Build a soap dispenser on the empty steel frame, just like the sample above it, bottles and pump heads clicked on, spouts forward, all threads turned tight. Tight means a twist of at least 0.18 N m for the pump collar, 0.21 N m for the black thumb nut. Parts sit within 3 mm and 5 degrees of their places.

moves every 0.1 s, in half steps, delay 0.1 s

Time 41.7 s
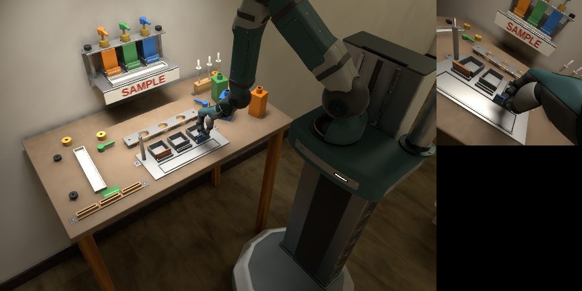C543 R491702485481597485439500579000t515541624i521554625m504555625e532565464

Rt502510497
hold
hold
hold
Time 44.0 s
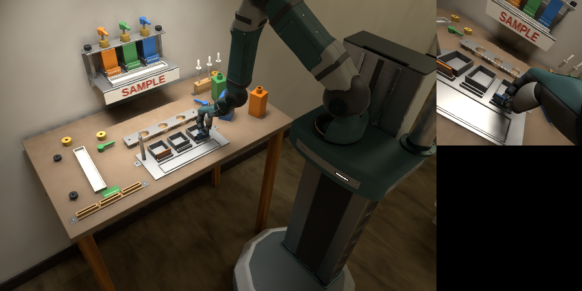C543 R489707493482597485443502582000t515541624i521554625m504555625e531570469

R500502500
hold
hold
R500502500t501505498i500496498m500498499
Rt499500500i500500501m499500500
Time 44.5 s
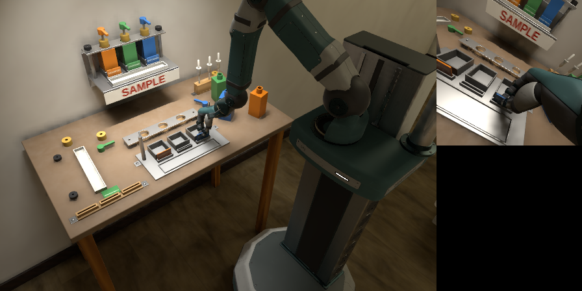C543 R489708493482597485443502582000t515540624i521554625m504555625e531571470

Rt500498500i500502500m500502500
R498496501t500496500i500504500m500505500
R497470499500498500500t500490500i500513500m500512500
R493444493502494499500t500477500i500522500m501521500
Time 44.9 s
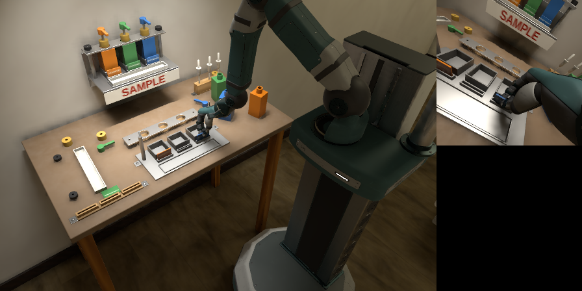C543 R489708493482597485443502582003t515537624i521556625m504556624e531571470

R483454473508484497500t500469500i500528500m500529500
R469482456511472495500i500523500
R462500448513466494500i500513499m500513500
R462504444513466494500
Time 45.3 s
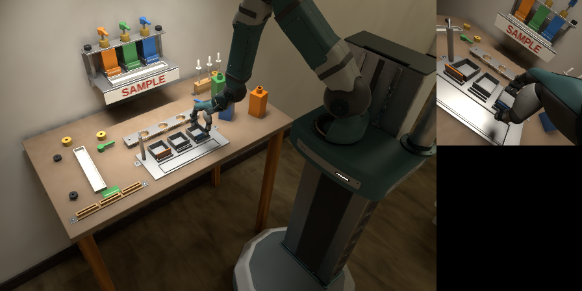C543 R486700489485598488433499575060t515509625i522584626m504585625e533564463

R465504442514466496500
R465504442514464496500
R462504441514466496500
R461504442515466498500
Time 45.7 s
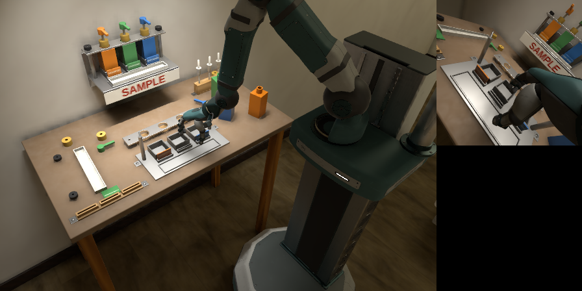C543 R478701477491600496416495554070t515504624i522589625m504589625e529565457

R461504442515466498500
R456506443515466498500
R453506445515466498500
R450506444516466499500
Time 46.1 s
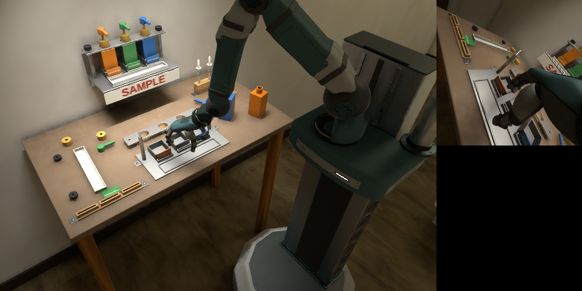C543 R470702466494600505405492530070t515504624i522589625m504589625e524567450

R446504445516466499500
R441504445514468500500
R437504446515468502500
R431506444517466501500
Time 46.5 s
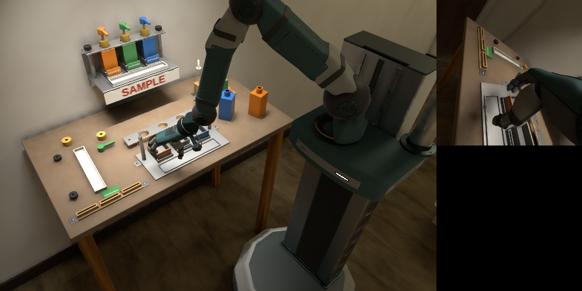C543 R458703455492598516400491505070t515504624i522589625m504589625e519570443

R424506444517466501500
R418504443517468501500
R413504442518468503500
R411506438518468503500
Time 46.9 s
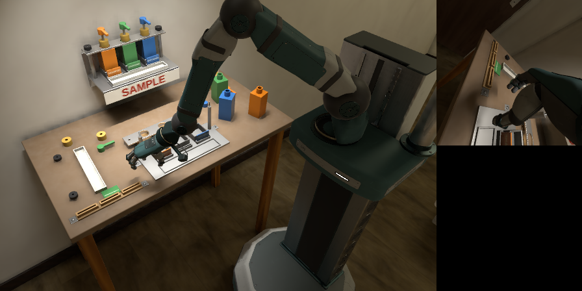C543 R442704445487596526403492479070t515504624i522589625m504589625e514575436

R414506436517468504500
R420506435517470504500
R437506446513476506500
R455506460509484504500
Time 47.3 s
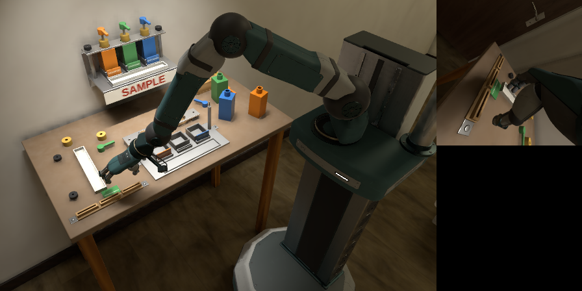C543 R423705432478591535411496455070t515504624i522589625m504589625e508584429

R475508476504490502500
R490512488
R498510494501498502500
hold
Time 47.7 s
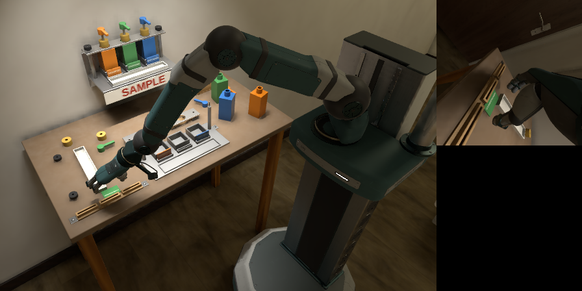C543 R416707427474589537415496448070t515504624i522589625m504589625e506589426

hold
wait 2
Rt500498501i499503501m500495499
Rt500493501i497508501m500479491
Rt500488500i495513500m501459470
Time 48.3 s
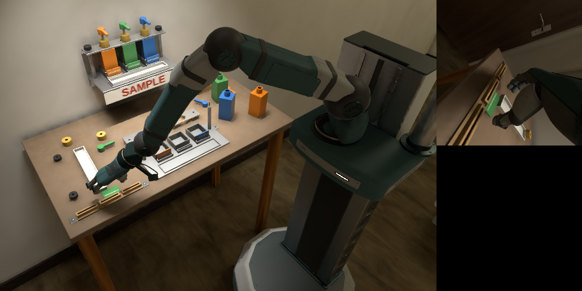C543 R416708426473589537415496448070t515504624i521590625m504588625e506590426

Rt500487498i495512498m502462456
Rt500491498m502478461
Ri498503499
Rm500499492
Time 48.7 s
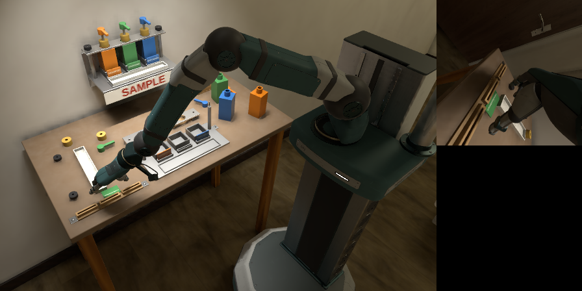C543 R416708426473589537415496448069t515490624i516604624m506544582e506590426

hold
Rt500510501i500495501
R500506500t500516501i500489501
R500512500t500515501i500487501
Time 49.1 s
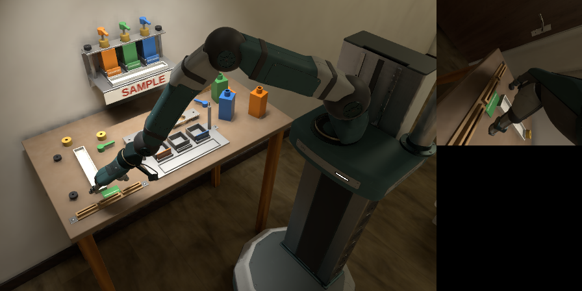C543 R416708426473589537415496448064t515493624i515602625m506543574e506590426

R500514500t500502501i500496501
R500514500t500507501i500491501m500500498
R500514500t500503500i500497500m500501500
R500514500t500509499i500492500m500500499
